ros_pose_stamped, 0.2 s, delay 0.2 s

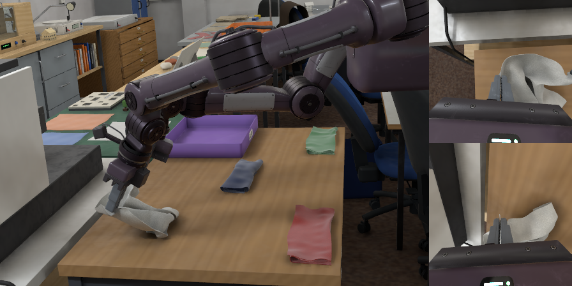R 650 -41 107, 44 11 -89, -88 -12 -45, 3. L 662 112 105, 46 -8 -88, -24 -97 -4, 2. Base. Camera 275 1360 618, 12 -95 -29, -99 -10 -7
right_pose: {position: {x: 0.6503, y: -0.0406, z: 0.1074}, orientation: {x: -0.735, y: 0.636, z: -0.134, w: 0.193}}
right_gripper: {position: 0.0028}
left_pose: {position: {x: 0.6623, y: 0.1123, z: 0.1048}, orientation: {x: 0.963, y: -0.121, z: 0.241, w: 0.011}}
left_gripper: {position: 0.0021}
base: {forward: 0.0000, left: 0.0000, turn_left: 0.000}

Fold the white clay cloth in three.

right_pose: {position: {x: 0.6325, y: -0.0541, z: 0.1503}, orientation: {x: -0.805, y: 0.530, z: -0.198, w: 0.180}}
right_gripper: {position: 0.0054}
left_pose: {position: {x: 0.6474, y: 0.1103, z: 0.1488}, orientation: {x: 0.946, y: -0.173, z: 0.275, w: 0.003}}
left_gripper: {position: 0.0000}
base: {forward: 0.0000, left: -0.0001, turn_left: 0.000}
